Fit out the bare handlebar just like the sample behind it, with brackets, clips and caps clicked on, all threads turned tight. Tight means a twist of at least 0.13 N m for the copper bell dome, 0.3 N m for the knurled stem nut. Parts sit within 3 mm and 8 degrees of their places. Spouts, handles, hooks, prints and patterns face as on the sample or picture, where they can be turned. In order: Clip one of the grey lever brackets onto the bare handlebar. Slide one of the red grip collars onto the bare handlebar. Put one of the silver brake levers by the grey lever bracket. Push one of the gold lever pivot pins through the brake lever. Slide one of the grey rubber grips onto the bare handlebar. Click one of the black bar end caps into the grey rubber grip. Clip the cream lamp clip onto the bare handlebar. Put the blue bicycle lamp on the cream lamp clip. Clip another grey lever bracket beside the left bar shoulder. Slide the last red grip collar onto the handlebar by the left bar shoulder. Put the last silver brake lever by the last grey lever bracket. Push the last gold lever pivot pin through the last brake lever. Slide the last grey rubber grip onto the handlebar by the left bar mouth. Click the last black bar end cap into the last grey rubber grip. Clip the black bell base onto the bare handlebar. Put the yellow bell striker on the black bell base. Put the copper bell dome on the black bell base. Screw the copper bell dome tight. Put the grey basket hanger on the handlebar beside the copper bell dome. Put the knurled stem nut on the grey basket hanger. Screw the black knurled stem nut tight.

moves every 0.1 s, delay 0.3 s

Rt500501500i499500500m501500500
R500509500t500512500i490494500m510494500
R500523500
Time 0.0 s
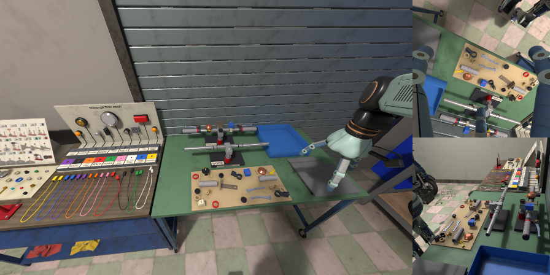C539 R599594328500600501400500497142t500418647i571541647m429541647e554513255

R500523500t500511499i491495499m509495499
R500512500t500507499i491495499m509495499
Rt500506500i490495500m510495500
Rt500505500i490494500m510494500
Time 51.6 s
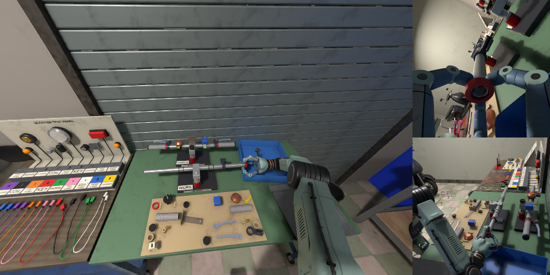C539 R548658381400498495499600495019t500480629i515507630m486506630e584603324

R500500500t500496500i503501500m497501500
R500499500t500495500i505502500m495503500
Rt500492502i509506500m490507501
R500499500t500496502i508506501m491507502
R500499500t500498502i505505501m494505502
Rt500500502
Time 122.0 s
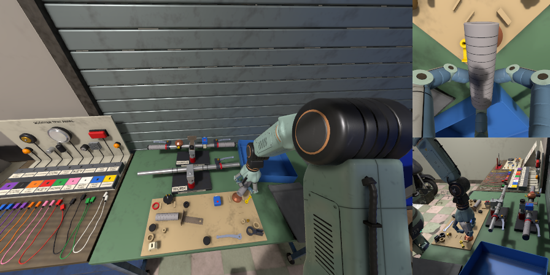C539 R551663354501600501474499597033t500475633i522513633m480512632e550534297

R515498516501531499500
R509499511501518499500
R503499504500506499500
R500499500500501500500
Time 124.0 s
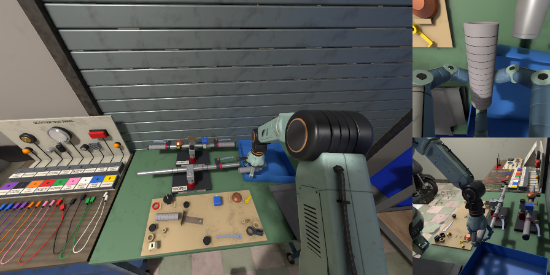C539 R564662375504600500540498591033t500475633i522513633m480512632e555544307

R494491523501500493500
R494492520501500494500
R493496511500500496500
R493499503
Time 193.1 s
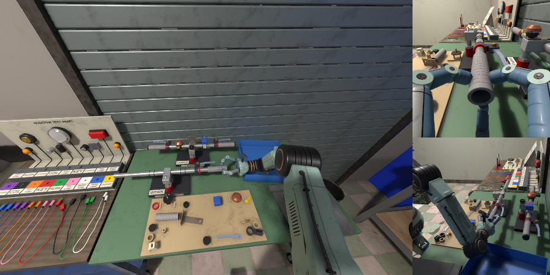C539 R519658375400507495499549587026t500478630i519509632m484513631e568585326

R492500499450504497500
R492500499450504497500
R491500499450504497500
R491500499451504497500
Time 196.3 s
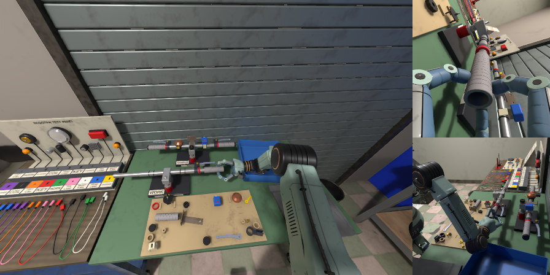C539 R512657375400507496492428569025t500475632i508518627m486510630e564584326

R494502499513499500500
hold
hold
R497503500t500511494i503484500m506495496
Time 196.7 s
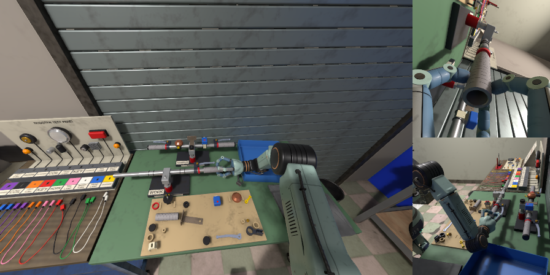C539 R511657375400506496493401511025t500475632i508517627m488512630e564583326

R499503500t500504498i500497500m502498499
R500503500t500499500i501500500m499500500
R501502500t500496500i503501500m497501500
R504501500t500494500i505501500m496502500
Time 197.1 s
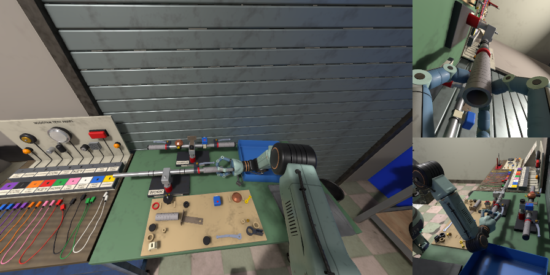C539 R511657375400506495493401509025t500475632i508517627m488513630e564583326

R508501500t500494500i511503503m489503501
R510501500t500499500i515499504m490502501
R510500501i511497504m492500501
R506500501t500502500i507495503m496499501
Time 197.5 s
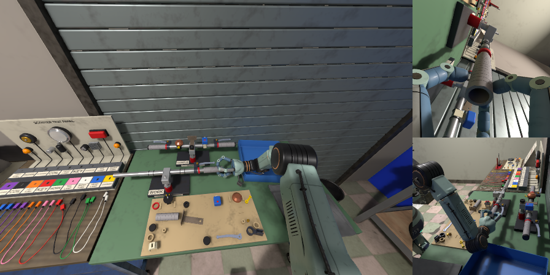C539 R512657375400507495493401508031t500471632i510519627m486514631e565583326

R502500500
Ri502498501
hold
Rt500506500i496496500m505497500
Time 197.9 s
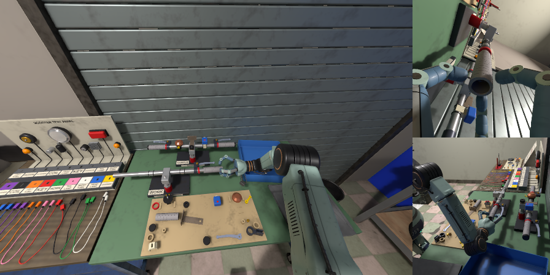C539 R516657375400507495493401508042t500470632i524516632m475515632e567584326

R499500500i492495500m508495500
Ri496497500m504498500
R499500500t500503500i496498500m504498500
Rt500500499i497498498m502499499
Rt500505497i491495495m508495495
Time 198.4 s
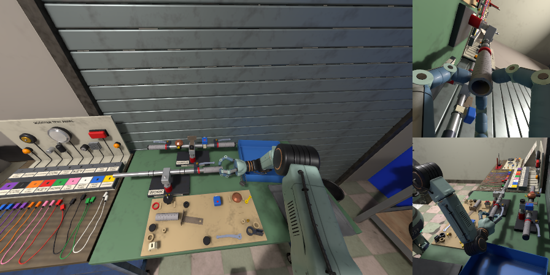C539 R516657375400507495493401508031t500475632i520512633m480512632e567584326

Rt500509494i486491490m513492491
Rt500510494i485491490m513492491
Rt500508495i487492491m510494493
Rt500507497i488493493m508496495
Rt500508496i487492492m510495494
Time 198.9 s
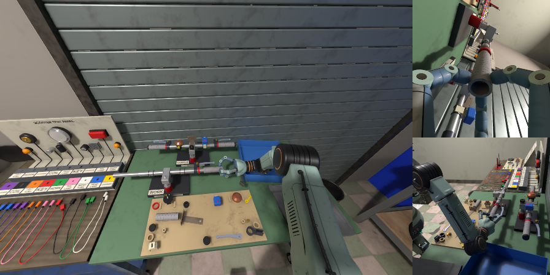C539 R516657375400507495493401508027t500476632i519511632m484510631e566584326

Rt500509495i485491490m511494492
hold
R500500500496500499500
R498500500479501499500
R495501499460503498500t500507496i487493492m509495494
R493501499450504497500t500506497i488495493m506495496
R491501499448503497500t500507496i485496492m507492495
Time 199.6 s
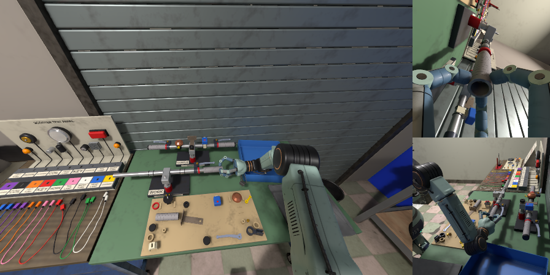C539 R516657375400507495492401514026t500477631i519510632m484510630e566584326

R491501498447503497500t500509496i483495491m508491494
R491500498447504497500i482495491
R492500499448504497500m509490493
R492499499448504497500i483495491
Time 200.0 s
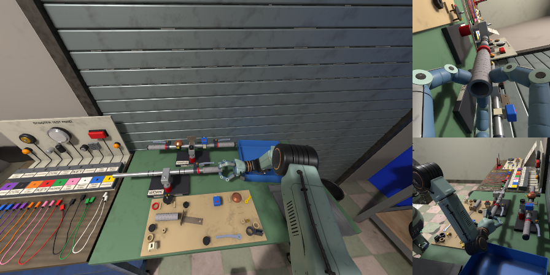C539 R514658375400507494491435575027t500477631i521508631m485511630e565584326

R491499499448504497500
R491499500447504497500
R491499500448504497500
R491499500447504497500
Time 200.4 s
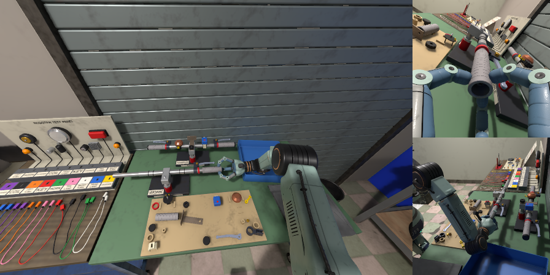C539 R513658374400507495495506600026t500477630i520509631m484511630e565584326

R492499500447504497500
R492499501447504497500
R491499501447504496500
R492499501448504496500t500508498i483494490m510489492
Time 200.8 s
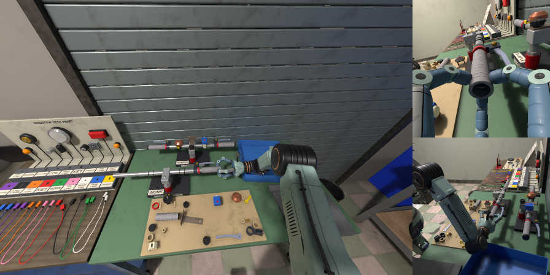C539 R512658374400507494500566575026t500477629i519510631m484511630e564584326

R492499500447504497500
R492500500448504497500
R492500500447503496500
R493500500451503496500
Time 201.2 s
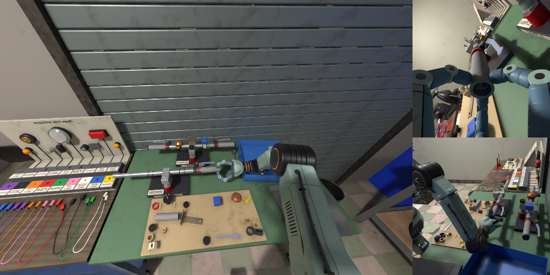C539 R511658374400506495507600499026t500477630i519510632m484511630e564584326

R494500499469502498500i482495488m509489493
R494500499487501499500
hold
hold
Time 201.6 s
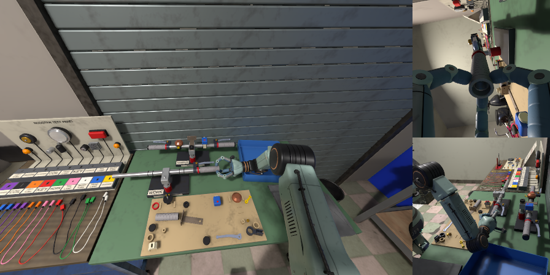C539 R510658374400506494508578438026t500477630i519510632m484511630e563584326

R494501500519499500500
R493501500538498501500m508488494
R492500499546497501500
R492499499546497502500i487491490m513493494
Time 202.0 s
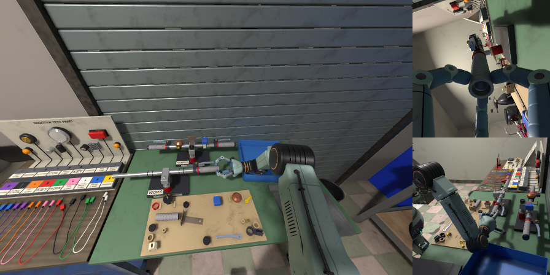C539 R510658374400506495508573432026t500477631i519510632m484510629e563584326

R492499499548497502500i489489491m515496494
R492499499548497502500i492486491m516499494
R492499499549497502500i494484492m516501495
R492499500549497503500i494482492m517502494
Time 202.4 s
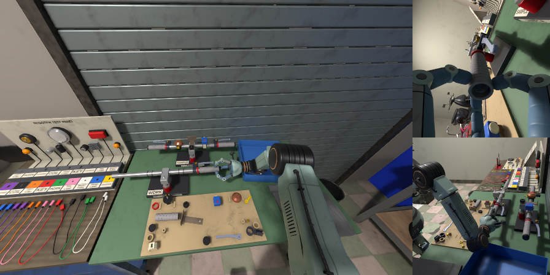C539 R509658374400506495507599492027t500477631i512517630m479503629e562584326

R492499500549496503500
R492499499548496502500t500509496i495480492m517503494
R493499499548497502500
R493499499544497502500t500509495i496479491m518503493
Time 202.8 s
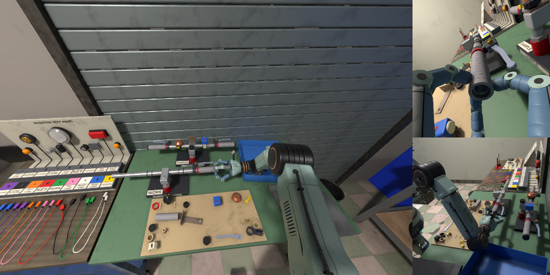C539 R508658374400506495502581558027t500477631i512518630m479503629e562583326

R494499499529497501500
Ri496478491m518504493
hold
R495499498502500500500i496477491m517505493
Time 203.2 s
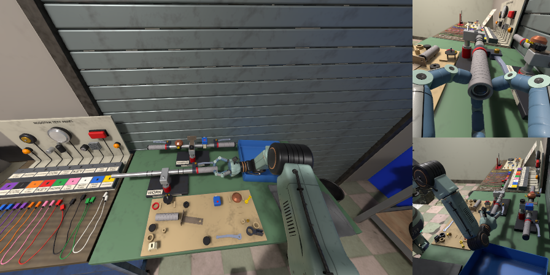C539 R507658374400507495498531595027t500477632i512517629m480504630e561583326

hold
hold
R494498499481500499500t500512493i494476490m517503492
R493498499460502498500t500513492i493475488m518502491
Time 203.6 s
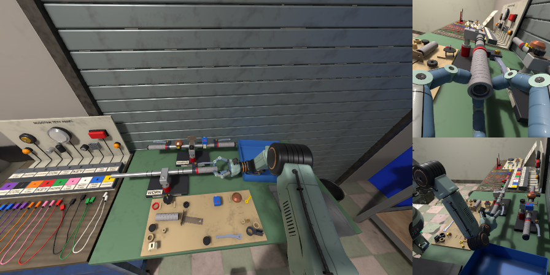C539 R507658374400507496498527596026t500476632i514516630m482506630e561583326

R491498499452503497500
R491496499450502497500i482488489m512490490
R492496498450502497500
R493497498450503497500
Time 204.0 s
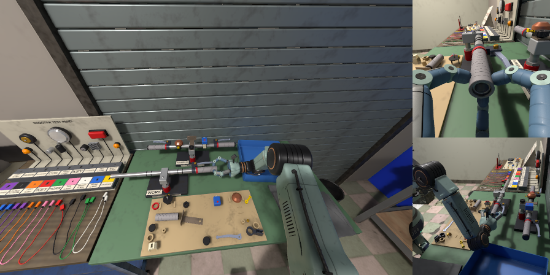C539 R507659374400506495500554584027t500476632i519513630m487511630e561584326

R493498498449503497500
R494498499448503497500
R494499499449503497500t500512493i478495488m508484491
R494499499448503497500
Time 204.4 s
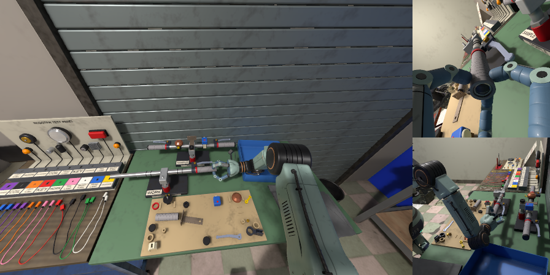C539 R506658374400507495506598517028t500477631i523508630m490516629e560583327

R495500499449503497500
R495500499452503497500i477496488m507484492
R495500499468502498500
R495501499487501499500
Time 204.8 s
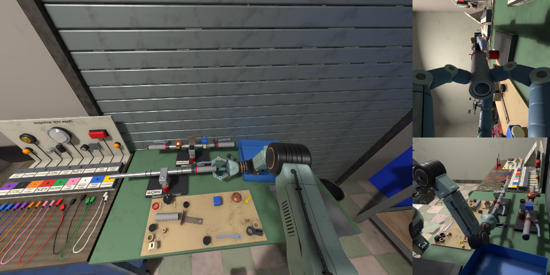C539 R505658374400506495508584446028t500477631i523507631m490515628e560583327

hold
hold
R498501500t500507496i489497495m505494497
R499500500t500501500i500499500m501500500
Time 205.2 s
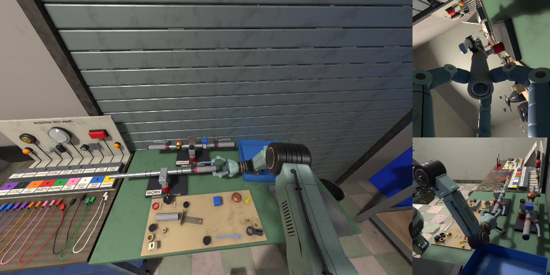C539 R505657374400506495508558419027t500476632i521507630m489514628e560583327

R500500500t500498500i502501500m499501500
R503499500t500496500i504502500m497502500
R512491500t500492501i506505501m490504502
R521480501501500498500t500494500i506507501m488503503
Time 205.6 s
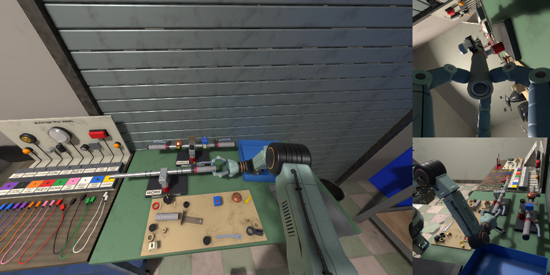C539 R505658374400506495508558419027t500476632i521507631m488514629e560583327

R518470501508499492500t500497500i504507501m490501503
R510465500516497486500i497504498m493499502
R503466500521495481500t500501500i490498496
R498473500523494479500i495498499
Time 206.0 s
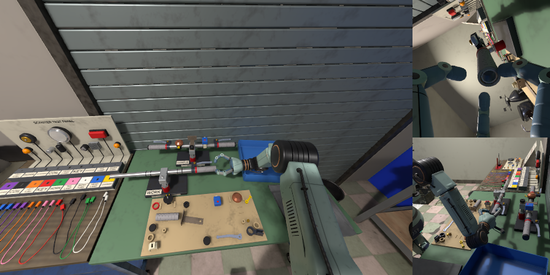C539 R511652374401509495510559420049t500468633i535517635m479517631e563579325

R492481502522492478500i496497500
R486488503521490478500i498497500
R482492504521488478500
R482495504519487479500
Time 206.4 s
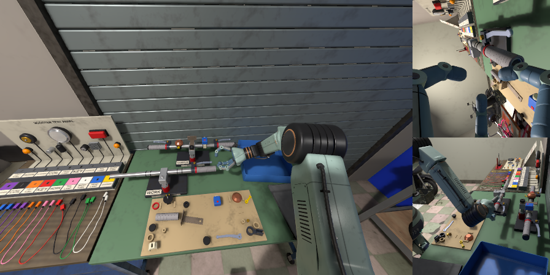C539 R512640374408538495533575442047t500469633i529518632m474516632e561558317

R482496504518485478500
R482497504517484478500
R482497504515483478500
R481496504514482478500
